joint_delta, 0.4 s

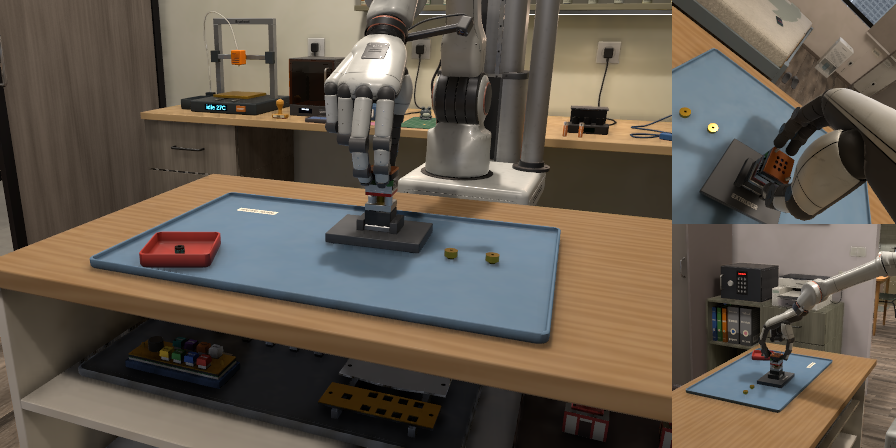R joints 0 6 108 -1 31 -19, 665 31 115, 2 0 -100, 100 9 2, 53, tips 21 29 177, 34 103 178, 9 103 178, -14 58 91, -31 57 83. Torso joints 372. Base. Camera 1500 342 312, -87 -40 -30, -42 91 1

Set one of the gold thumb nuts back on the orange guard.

R500495492493515500499t500500500i500500500m500499500r500500502l500498502 B500500500
